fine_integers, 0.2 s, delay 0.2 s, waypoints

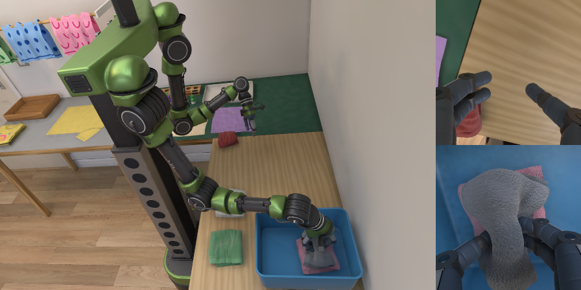R 581 -365 69, 0 0 -100, -100 0 0, 23, tips 0 -21 146, 12 19 147, -12 19 146. L 350 243 110, 3 -7 -100, 33 -94 7, 42, tips 0 30 145, 12 -29 147, -12 -29 147. Base. Camera 446 -897 1062, -18 73 -66, 98 9 -17
58117,-36456,6946,22211,-22180,10,2312,0,-2114,14576,1151,1899,14697,-1151,1918,14629,34956,24254,11049,30244,5217,199,4180,0,3007,14527,1152,-2852,14662,-1151,-2916,14668,0,0,0

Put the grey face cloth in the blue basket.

58724,-36430,5527,22219,-22195,40,1927,0,-1966,14542,1152,1670,14603,-1152,1782,14678,34959,24300,11003,30211,5223,158,4188,0,3081,14545,1152,-2941,14684,-1151,-2930,14665,-12,-26,1
